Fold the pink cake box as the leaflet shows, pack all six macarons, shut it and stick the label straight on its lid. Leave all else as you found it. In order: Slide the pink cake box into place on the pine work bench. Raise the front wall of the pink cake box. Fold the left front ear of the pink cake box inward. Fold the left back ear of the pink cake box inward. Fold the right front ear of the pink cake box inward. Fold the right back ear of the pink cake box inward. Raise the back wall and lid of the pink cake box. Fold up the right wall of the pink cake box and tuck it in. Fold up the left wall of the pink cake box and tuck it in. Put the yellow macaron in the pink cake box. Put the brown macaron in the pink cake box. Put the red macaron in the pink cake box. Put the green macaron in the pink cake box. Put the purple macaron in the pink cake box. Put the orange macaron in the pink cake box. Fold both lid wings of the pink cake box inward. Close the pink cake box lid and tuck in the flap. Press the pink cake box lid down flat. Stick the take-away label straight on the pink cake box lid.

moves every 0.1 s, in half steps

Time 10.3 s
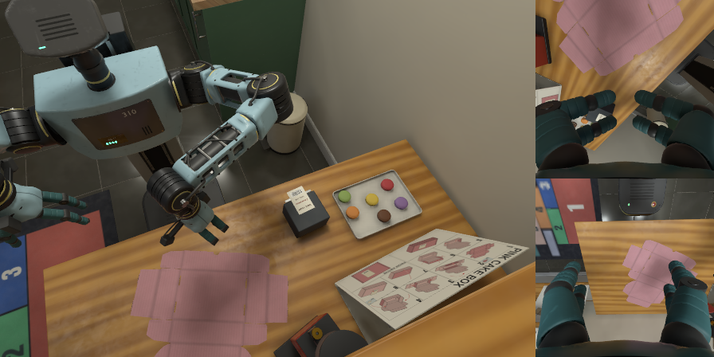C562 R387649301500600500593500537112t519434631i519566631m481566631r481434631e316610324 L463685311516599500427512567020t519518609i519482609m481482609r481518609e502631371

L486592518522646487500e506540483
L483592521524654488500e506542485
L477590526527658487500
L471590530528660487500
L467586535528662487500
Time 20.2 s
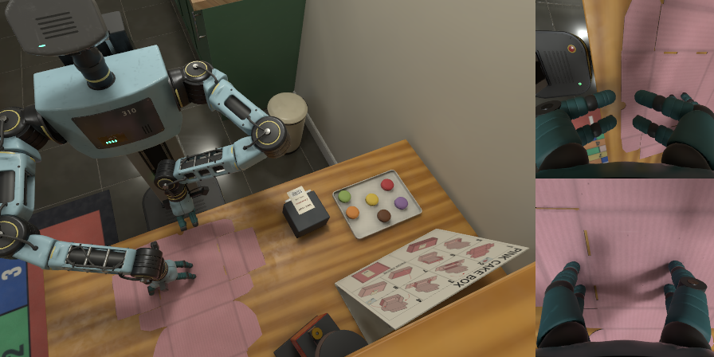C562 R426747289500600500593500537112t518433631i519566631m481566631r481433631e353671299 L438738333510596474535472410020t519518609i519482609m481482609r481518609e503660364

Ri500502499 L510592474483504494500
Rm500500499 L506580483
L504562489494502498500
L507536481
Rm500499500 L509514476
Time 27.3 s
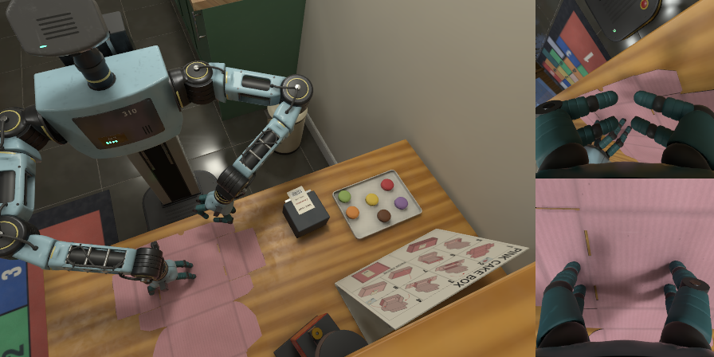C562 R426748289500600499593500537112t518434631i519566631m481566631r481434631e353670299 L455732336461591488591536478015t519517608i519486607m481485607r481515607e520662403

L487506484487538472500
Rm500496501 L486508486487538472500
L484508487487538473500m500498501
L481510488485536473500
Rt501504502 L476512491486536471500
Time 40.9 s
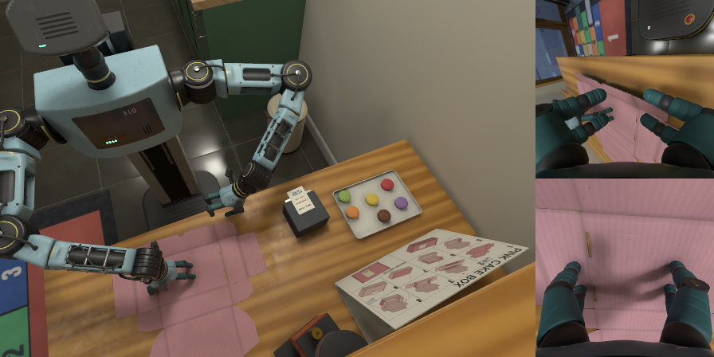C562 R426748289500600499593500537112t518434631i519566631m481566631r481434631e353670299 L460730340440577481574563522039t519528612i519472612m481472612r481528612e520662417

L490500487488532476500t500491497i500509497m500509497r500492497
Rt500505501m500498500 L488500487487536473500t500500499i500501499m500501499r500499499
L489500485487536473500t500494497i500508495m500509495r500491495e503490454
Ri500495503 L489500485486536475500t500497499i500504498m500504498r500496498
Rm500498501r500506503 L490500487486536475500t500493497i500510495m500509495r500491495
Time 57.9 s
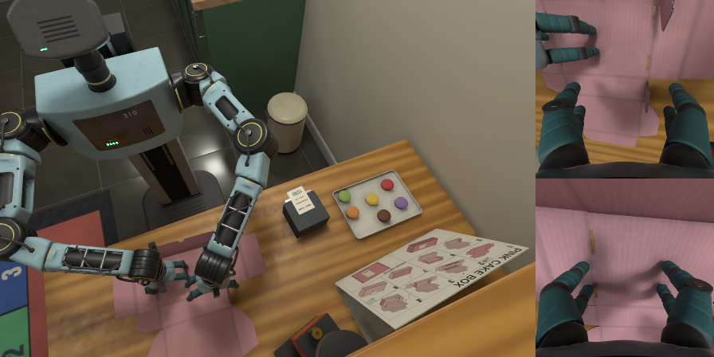C562 R425744289501600501593499537091t518447631i519554631m481553631r481447631e351670299 L462725282484599495594516529112t518566631i519434631m481434631r481566631e493651355

R479428494502506488500t500511500i500487500m500487500r500512500 L485498511
R472420489504508484500t500511500i500488500m500488500r500512500e440468494 L484498513
R467422491508510479500t500512500i500488500m500488500r500512500e431470497 L485500511501500498500
R464424493509510478500t500511500i500488500m500488500r500512500e425472501 L486500509501500496500
R458438503509508476500t500512500i500488500m500488500r500512500 L478504513502500494500
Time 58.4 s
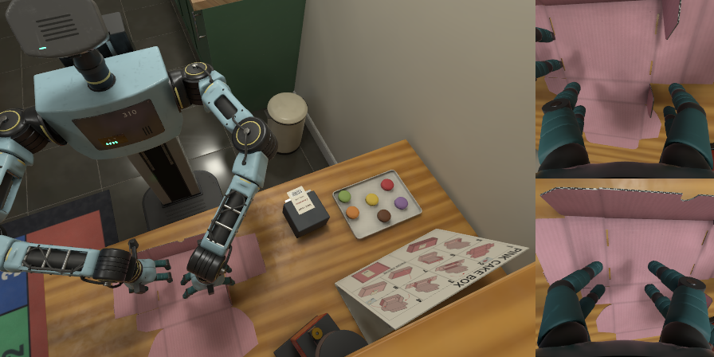C562 R419728287515599504594485531055t518465631i519536631m481535631r481465631e338664297 L459725284487599496595514529112t518566631i519434631m481434631r481566631e493650355

R454452514510506474500t500512500i500488500m500488500r500512500 L468508516504500491500
R451472526511504472500t500507500i500488500m500490500r500511500 L463512518504500489500
R450484534509502471500t500507498i500489498m500489498r500511498 L460514519504500489500
R451492537509500471500t500502500i500498500m500499500r500501500 L460518519502500488500
R453494540509500471500t500506499i500493499m500493499r500507499 L460520519502500488500
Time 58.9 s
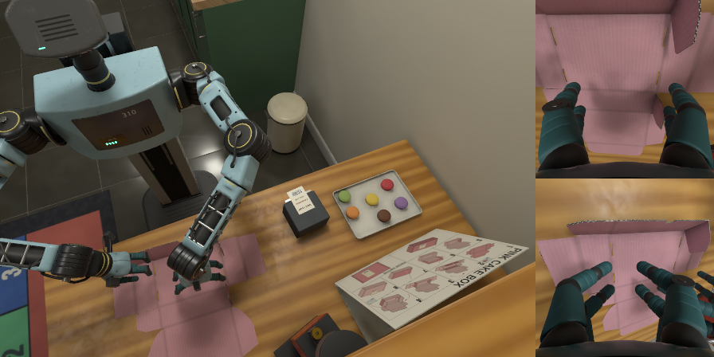C562 R409723292535593510589464527031t518476631i519524631m481523630r481477631e317664302 L451728287495600499595506529112t518566631i519434631m481434631r481566631e489649352

R454496542510500469500t500500501i500500501m500501501r500499501 L466526517502500490500
R453496544510500469500 L473532515503500493500
R454500547511498472500m500502501 L480538512502500494500
R456506554511498472500m500501500r500499500 L488540508
R459512561509500471500 L494542504501500498500e483518489
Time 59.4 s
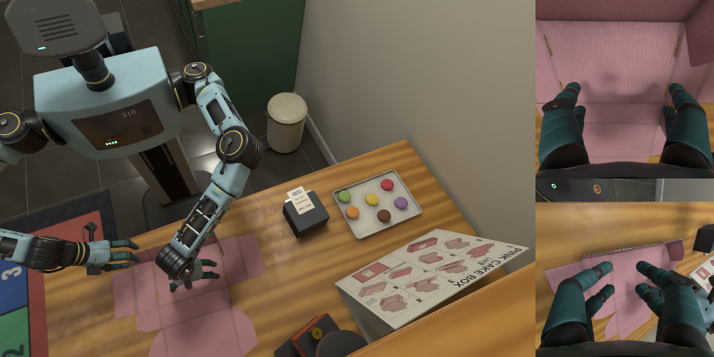C562 R399723302554582516579443524030t518476631i519523631m481523631r481477631e299666313 L446735289500600501596500529112t518566631i519434631m481434631r481566631e484651349

R460516570509500471500 L499544504
R460520575509500471500 L500544504
R462522575509500471500 L500546504
R471518559507500477500 L501542503
L503536503
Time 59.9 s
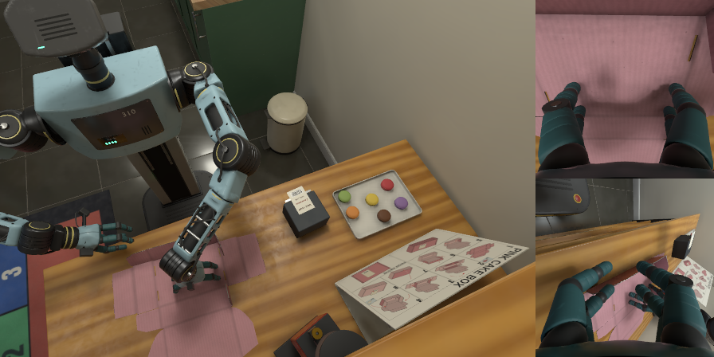C562 R392726316570569520566428520030t518476631i519523631m481523631r481477631e285665328 L446745289500600501596500529112t518566631i519434631m481434631r481566631e482656348

L502530501
R500500504 L501528503
L501522503
hold
R502500501
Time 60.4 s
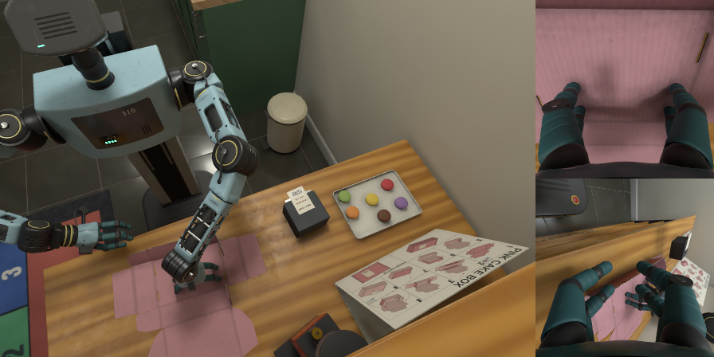C562 R391727317570568521565427520030t518476631i519523631m481523631r481477631e284664329 L446748289500600500596500529112t518567631i519434631m481433631r481567631e481658348

hold
Lm500501500r500498500
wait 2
Lt500499501r500498501
R504500500 Li500501500m500501501
R506500500 Lr500497502
Lt500498501
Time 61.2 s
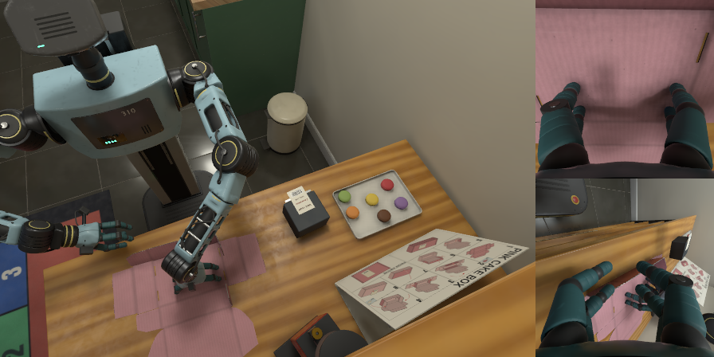C562 R392727317570568521565427520030t518476631i519523631m481523631r481477631e285665329 L446748289500600501596500529112t518567631i519434631m481434631r481567631e481659347

R504500501 Li500501501
hold
Lm500502501
hold
R502510494 Lr500496502
R505544481502498501500 Lt500498500r500496501
R514568458
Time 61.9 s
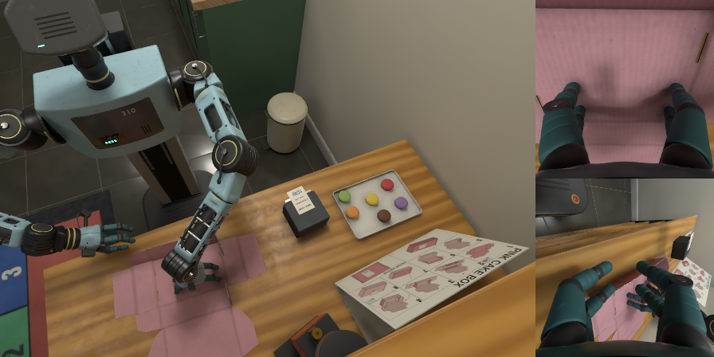C562 R392731315570568521565427520030t518476631i519523631m481523631r481477631e286666327 L446748289500600500596500529112t518566631i519433631m481433631r481567631e481659347

R527558425 Lr500496501
R545532401e558530439 Li500502501
R562510400e568524434
R577500412 Lr500496502
R582498437 Lt500498501m500503501
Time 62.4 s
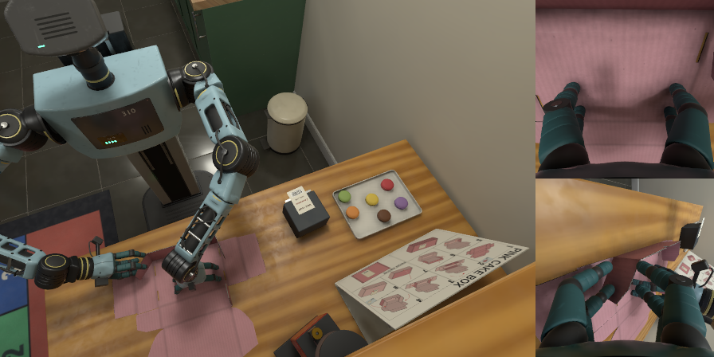C562 R404737297570568523565426520030t518476631i519523631m481523631r481477631e298673315 L446748289500600500596500529112t519566631i519433631m481433631r481567631e481659348

R583498463 Li500503501
R581498490 Lr500495502
R578498515
R571498538t500501500
R557500548e536496480 Lt500497502
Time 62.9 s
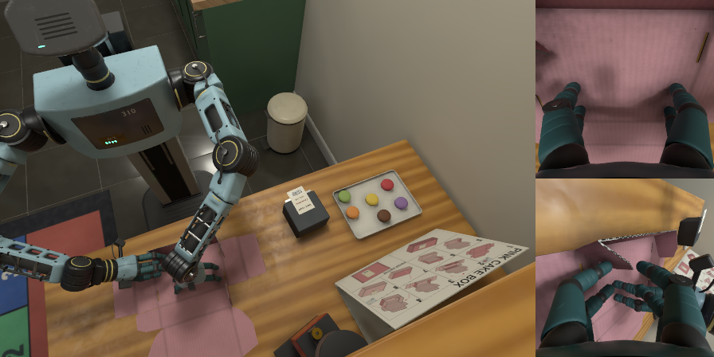C562 R420736298570568522565427520030t518476631i519523631m481523631r481477631e311676307 L446748289500600500596500529112t519566631i519434631m481434631r481567631e481659348

R536498535e522494487
R512492513
R485470479499500504500t500500499 Lm500503501r500494502
R463446451499500508500
R449432437496500516500
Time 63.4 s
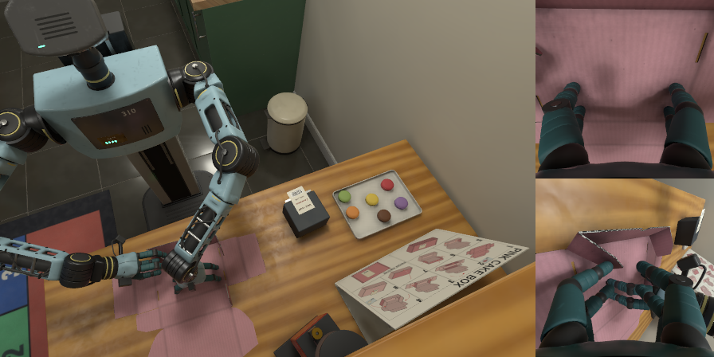C562 R419731296568570521567429520030t518477631i519523631m481523631r481477631e312673306 L446748289500600501596500529112t519566631i519434631m481434631r481566631e481659347

R446436428494500521500
R447460415492500525500t500500501
R452486402492500527500 Lt501497500
R455506395492500527500e534480479
R461522395492500527500e540488479
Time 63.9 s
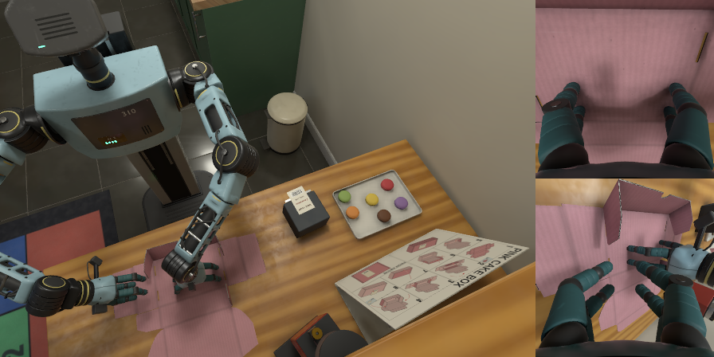C562 R408726277555582517578443524030t518477631i519523631m481523631r481477631e312667305 L446748289500600500596500529112t519566631i519433631m481433631r481566631e481659348

R470542400493500523500e552502477 Lt500497501i500504501m500504502
R481562409495500518500e559520480
R490582419495500513500e567532481
R497588435496500509500e565536487
R502578460
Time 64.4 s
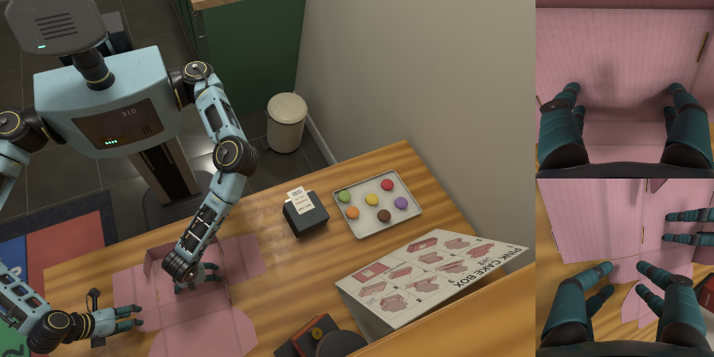C562 R405740259545588516584452526030t518477631i519523631m481523631r481477631e324671301 L446748289500600500596500529112t519566631i519434631m481433631r481566631e481658348

R508560484 Lm500505502r500494503
R523534500
R531512508 Lt500497502i500504502
R529490509
R521474506t500498500r500498501 Li500504502
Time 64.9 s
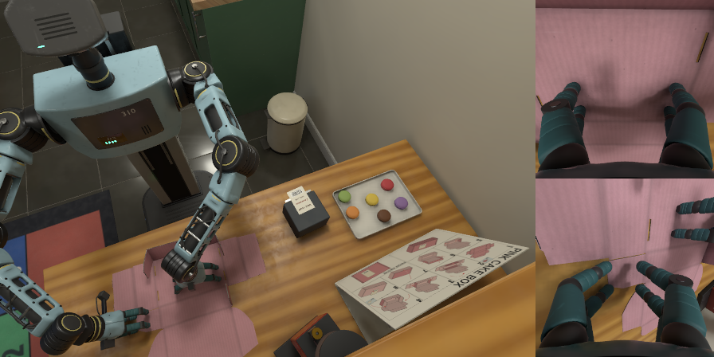C562 R408744259544588514585453526032t518475632i519523631m481523631r481475631e330674300 L446748289500600500596500529112t519566631i519434631m481434631r481567631e481659348

R521462506
R523454507r500503500 Lr500493502
R531452510t500505499r500505499
R541452511t500507499r500507499 Lm500504501
R552458516t500508498r500508498e524480492 Lt499496501r500493502
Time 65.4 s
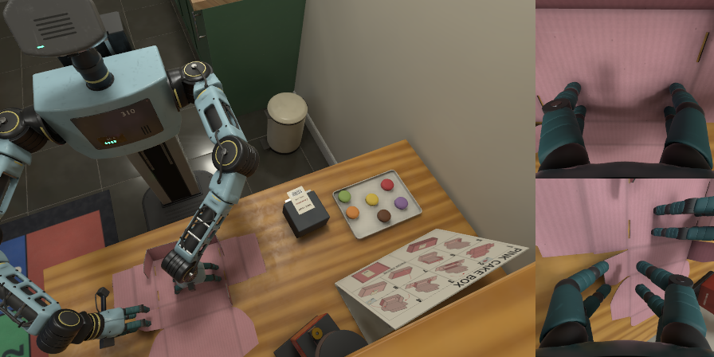C562 R412734260544589514585454526035t518472632i519523631m481523631r481472632e330670299 L446748289500600500596500530112t519567631i519434631m481435631r481567631e482659348

R563466520t500509498r500509498 Lr500492502
R572482524t500509498r500509498
R579502524t500507499r500507500 Lr500492503
R575522522t500502501 Lt500496502i500503501
R567538522t500496503r500496503
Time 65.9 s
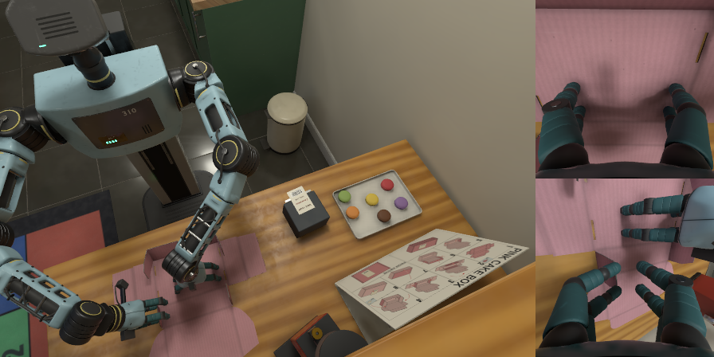C562 R427730264544589514585453526018t519488627i519523631m481523631r481489627e339668298 L446748289500600500595500530112t518566631i519433631m481434631r481566631e481659348

R556548517t500491504r500491504 Lm500504502
R545560515t500487504r500487505
R534570511t500484505r500484505
R528562511t500494501e535528509
R517542506t500499500r500494501e524514505 Li500504502
